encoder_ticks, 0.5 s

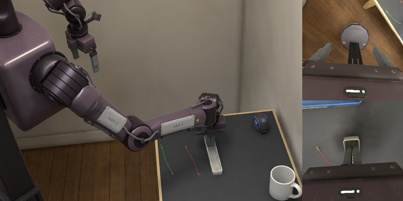R joints 26 12 3 52 -41 -76 -20, 553 -301 816, 0 0 -100, 79 -61 0, 2. L joints 138 24 -114 135 -57 29 -160, 307 61 1172, 0 0 -100, 0 -100 0, 110. Torso joints 871. Camera -349 -1135 2134, 46 59 -66, 73 -67 -10
2344,2185,2083,2644,1577,1184,1824,2,3613,2321,754,3584,1396,2373,231,110,871

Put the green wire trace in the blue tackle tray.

2344,2185,2082,2644,1577,1184,1824,8,3613,2321,754,3585,1396,2373,231,110,871
